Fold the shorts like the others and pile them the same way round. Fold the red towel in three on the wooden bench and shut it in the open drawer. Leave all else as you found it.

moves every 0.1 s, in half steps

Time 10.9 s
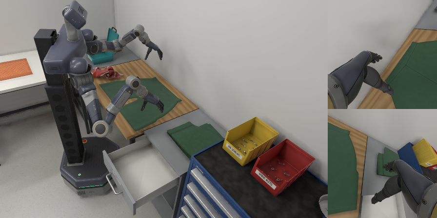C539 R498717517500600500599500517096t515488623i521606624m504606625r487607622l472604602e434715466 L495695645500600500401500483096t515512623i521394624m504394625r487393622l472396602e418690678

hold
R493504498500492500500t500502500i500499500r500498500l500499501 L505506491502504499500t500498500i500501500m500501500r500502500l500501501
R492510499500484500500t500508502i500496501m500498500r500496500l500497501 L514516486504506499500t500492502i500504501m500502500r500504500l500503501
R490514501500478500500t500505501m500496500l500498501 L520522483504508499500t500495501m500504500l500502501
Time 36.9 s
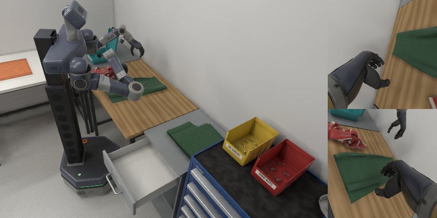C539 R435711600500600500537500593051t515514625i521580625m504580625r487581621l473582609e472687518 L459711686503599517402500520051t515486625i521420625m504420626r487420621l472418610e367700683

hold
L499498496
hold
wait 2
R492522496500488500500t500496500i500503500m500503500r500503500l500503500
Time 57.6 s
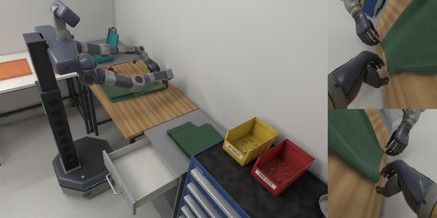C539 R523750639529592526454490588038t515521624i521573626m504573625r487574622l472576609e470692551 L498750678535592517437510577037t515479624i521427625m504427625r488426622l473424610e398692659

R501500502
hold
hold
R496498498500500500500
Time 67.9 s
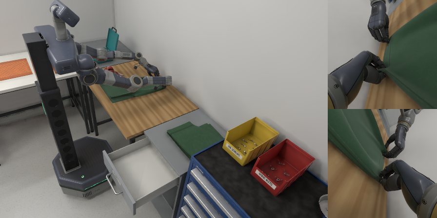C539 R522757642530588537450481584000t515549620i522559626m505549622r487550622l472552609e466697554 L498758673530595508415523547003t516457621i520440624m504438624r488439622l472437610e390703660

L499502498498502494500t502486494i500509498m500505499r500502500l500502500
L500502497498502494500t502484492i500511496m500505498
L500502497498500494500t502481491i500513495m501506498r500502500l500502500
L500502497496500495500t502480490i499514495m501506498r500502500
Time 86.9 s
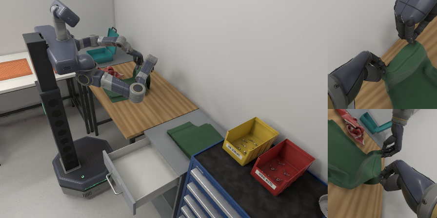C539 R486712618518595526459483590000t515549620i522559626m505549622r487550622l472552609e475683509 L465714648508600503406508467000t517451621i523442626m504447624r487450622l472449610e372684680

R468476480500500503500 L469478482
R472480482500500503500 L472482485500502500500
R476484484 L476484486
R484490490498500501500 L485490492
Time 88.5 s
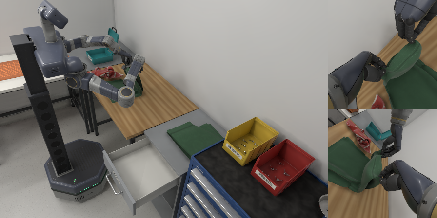C539 R464707604516595525460483590000t515549620i522559626m505549622r487550622l472552609e461681496 L443709634508600503406509468000t517451621i523442626m504447624r487450622l472449610e356683672

B453501500
L505504503500500500500 B464500501
B479500501
hold
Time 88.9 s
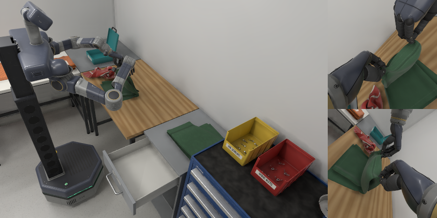C539 R453707596516595525459483590000t515549620i522559626m505549622r487550622l472552609e448682488 L431709626508600503406509467000t517451621i523442626m504447624r487450622l472449610e343683663

hold
L503502503
hold
hold
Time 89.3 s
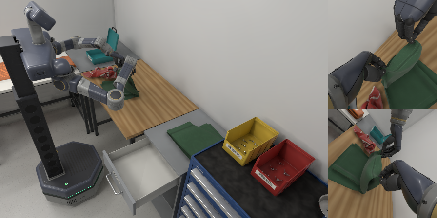C539 R454708598516596525459483590000t515549620i522559626m505549622r487550622l472552609e448681488 L433710628508600503406508467000t517451621i523442626m504447624r487450622l472449610e343683663

hold
hold
hold
hold
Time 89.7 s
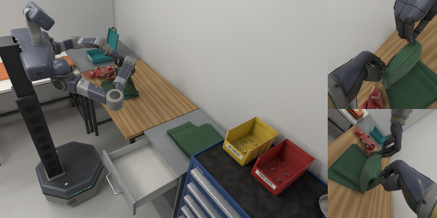C539 R454708597516596525459483590000t515549620i522559626m505549622r487550622l472552609e448681488 L433710627508600503406509467000t517451621i523442626m504447624r487450622l472449610e343683663

hold
hold
hold
hold
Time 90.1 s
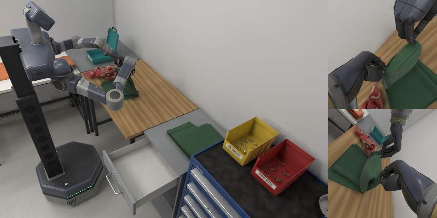C539 R454708597516596525459483590000t515549620i522559626m505549622r487550622l472552609e448681488 L432710627508600503406509467000t517451621i523442626m504447624r487450622l472449610e343683663

hold
hold
hold
hold
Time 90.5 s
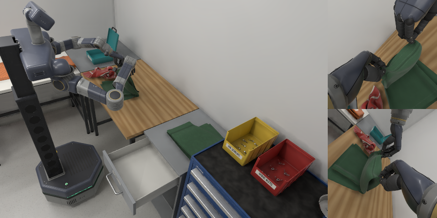C539 R454708597516596525459483590000t515549620i522559626m505549622r487550622l472552609e448681488 L433710627508600503406509467000t517451621i523442626m504447624r487450622l472449610e343683663

hold
R489502493500500497500 L491502495
R483508488 L483506488500502497500
R477510485502500496500 L478510487502504496500
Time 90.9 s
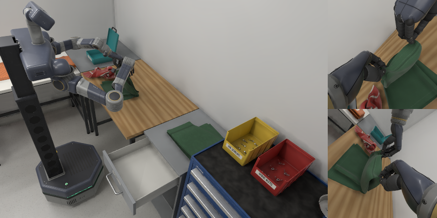C539 R452709596517595525459484590000t515549620i522559626m505549622r487550622l472552609e448682486 L431711626509600503406509468000t517451621i523442626m504447624r487450622l472449610e341684663

R476512484503502495500 L476512486502504496500
R472514482502502493500 L473512483501504494500
R471516480501500494500 L472514482
R471516480501500494500e491504476 L472514482502504496500
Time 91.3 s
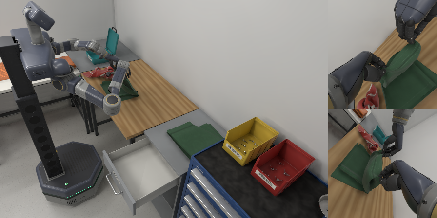C539 R446713592522594526459484590000t515549620i522559626m505549622r487550622l472552609e445685481 L425714623513599503405513471000t517451621i523442626m504447624r487450622l472449610e337688664

R469518479502502493500e488504473 L471518480501504494500
R466520479502502493500e487508475 L469518479501504494500
R465522477502502493500e485512476 L468520480501504494500
R465522477502500493500 L468522480502506493500
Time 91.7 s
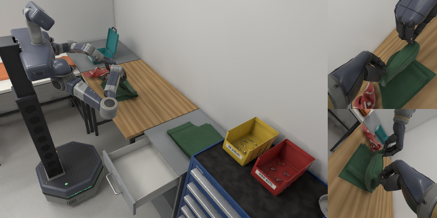C539 R440717587527592527460485590000t515549620i522559626m505549622r487550622l472552609e442686475 L419719618517598504405518474000t517451621i523442626m504447624r487450622l472449610e331693664

R466524479502500493500 L468524480502506493500e469518497
R468528477502502493500 L469524482502504496500
R468530477501502492500 L471526480501504494500
R469530479501502492500 L471528480501506494500
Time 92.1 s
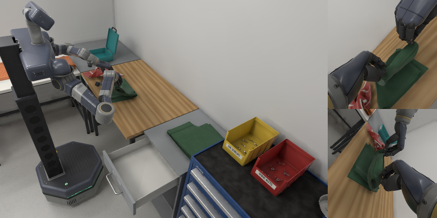C539 R433723583533590528460486590000t515549620i522559626m505549622r487550622l472552609e438690470 L413724614522597504405522478000t517451621i523442626m504447624r487450622l472449610e325698663

R469530479502500493500 L470530483502506493500
R471532480504500492500 L473532483502504493500
R472534482502502490500 L473532483501504494500
R472534482501502492500 L474532485501506494500
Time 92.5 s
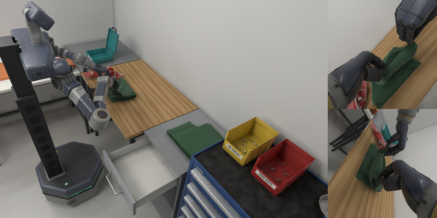C539 R427731579539587530460487591000t515549620i522559626m505549622r487550622l472552609e432697465 L408731611527596504405527482000t517451620i523442626m504447624r487450622l472449610e316704660

R475536482502502493500 L477534485501506494500e460514489
R476536484502502493500 L478534487501504494500e463512490
R477536485502500493500 L478534487502504493500
R480534485502500493500 L480532488503504495500
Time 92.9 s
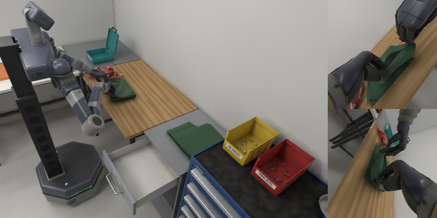C539 R423739576544584531460487591000t515549620i522559626m505549622r487550622l472552609e423705461 L403739608532595504406532485000t517451620i523442626m504447624r487450622l472449610e307708657

R480534485502502493500 L483532488502504496500
R481532487501502494500 L484532490499504496500
R483530488501500494500 L485530492501504494500
R485528489501500494500 L486528493502504496500
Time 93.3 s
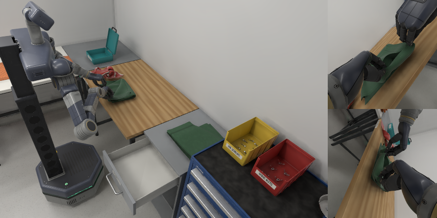C539 R419746573548582532460488591000t515549620i522559626m505549622r487550622l472552609e414710457 L401746606535594504407535488000t517451620i523442626m504447624r487450622l472449610e300710654

R487528490501500494500 L486526493500504497500
R488524492502502496500 L486522493500504497500
R489520491500502497500 L489518493500502497500
R492512494 L493510495
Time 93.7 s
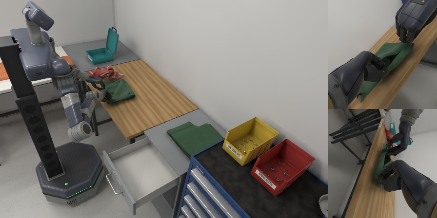C539 R417750572551580532461489591000t515549620i522560627m505549622r487550622l472552609e408713455 L398750605537593504408537490000t517451620i523442626m504447624r487450622l472449610e295711652

hold
R499500498500500500500
L498500501
hold
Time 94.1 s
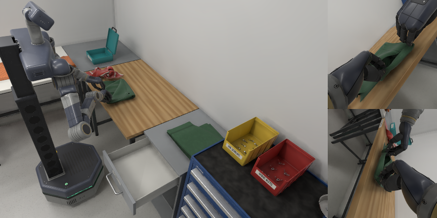C539 R417751572551580532461489591000t515549620i522560627m505549622r487550622l472552609e407713455 L399751605537593504408537490000t517451620i523442626m504447624r487450622l472449610e295711651

hold
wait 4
R502504499 L500506500
R503510497 L500512503
R503510497 L500512503
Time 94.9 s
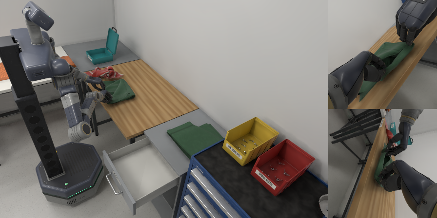C539 R418752572551580532461489591000t516549620i522560627m505549622r487550622l472552609e407713455 L399752605537593504408537490000t517451620i523442626m504447624r487450622l472449610e294711651

R503508497t504526485 L500508503t504472483
Rt503518491i498478491m500499500r500502500l500502500 Lt502481490i496520492m500506497r500498500l500498500
R501502494t501500500i499490496m499506502r500507500l500506500 L496500501502500499500t500499499i497509496m500499499r500493500l499493500
R499500493t499484503i499500498m499511503r500511500l500510500 L494498499t499515504i498498499m500492501r500492500l500489500
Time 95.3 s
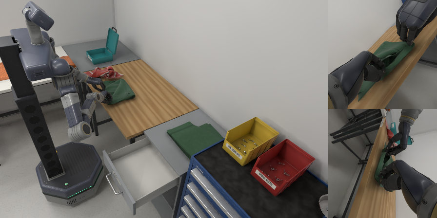C539 R418753572551580532460488591000t516549621i523560627m505549622r488551622l472553609e407712455 L399753605537593503408537490000t516451621i522441627m504447624r488449622l472448610e294712651

R498500491t499484504i498498498m499509503r500508500l499507500 L494498499t499515504i500501499m500494501r500493500l500492500
R496498493t499477504i498504499m500512503r500509500l500510500 L494500499t498523504i499495499m500488501r500489500l501491500
R495498494t500490502i499504500m500507501r500504500l501505500 L495500497t499510501i500497499m500496500r500495500l501496500
R495498491t500491500i499510499m500513500r500509500l500509500 L493498495t500510500i500491500m500492500r500490500l501492500
